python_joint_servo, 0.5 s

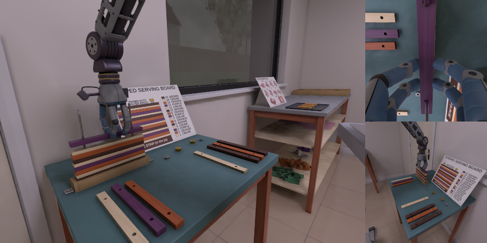R joints 3 53 82 0 46 13, 840 -39 980, -1 0 -100, 96 -28 -1, 16, tips 19 -15 146, 18 17 146, -18 16 146, -18 -16 145. Torso joints 558. Base. Camera 385 331 1132, 48 -85 -23, -87 -49 -4
arm.servo_j([0.060, 0.917, 1.427, 0.003, 0.806, 0.221])
arm.gripper.move(0.016)
arm.move_thumb(0.019, -0.015, 0.146)
arm.move_index(0.018, 0.017, 0.146)
arm.move_middle(-0.018, 0.016, 0.146)
arm.move_ring(-0.018, -0.016, 0.145)
torso.move(0.558)
base.move(0.000, 0.000, 0.000)

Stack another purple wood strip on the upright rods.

arm.servo_j([0.061, 0.939, 1.426, 0.004, 0.782, 0.220])
arm.gripper.move(0.018)
arm.move_thumb(0.019, -0.016, 0.145)
arm.move_index(0.018, 0.018, 0.146)
arm.move_middle(-0.018, 0.017, 0.146)
arm.move_ring(-0.018, -0.017, 0.146)
